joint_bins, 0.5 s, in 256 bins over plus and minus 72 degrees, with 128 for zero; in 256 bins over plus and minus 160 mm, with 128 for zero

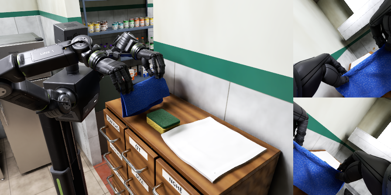R joints 17 131 16 115 84 -64 73, 457 -381 115, 48 -15 -86, 73 -48 49, 2, tips 14 30 105, 18 45 106, 3 42 106, -10 38 102, -23 40 92. L joints 132 -8 -93 65 -104 46 -113, 527 -259 114, 42 -41 -81, -71 40 -58, 3, tips 14 -28 105, 19 -43 106, 4 -42 106, -10 -38 102, -23 -40 92. Torso joints 945. Camera 636 -974 382, -18 88 -44, 98 19 -2

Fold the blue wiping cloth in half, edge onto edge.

140 122 122 146 130 121 135 0 128 128 128 128 128 128 128 128 128 128 128 128 128 128 128 126 137 129 153 123 136 141 0 128 128 128 128 128 128 128 128 128 128 128 128 128 128 128 127
